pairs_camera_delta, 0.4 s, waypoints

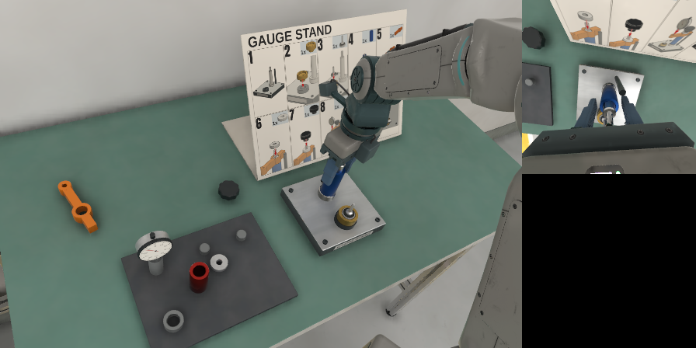R 148 -4 781, -15 62 77, 74 -45 50, 44. Base. Camera 1537, 15 -63 -77

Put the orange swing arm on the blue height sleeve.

position x=-8 y=-44 z=-59 | base forward=+0 left=+0 turn_left=+0.0
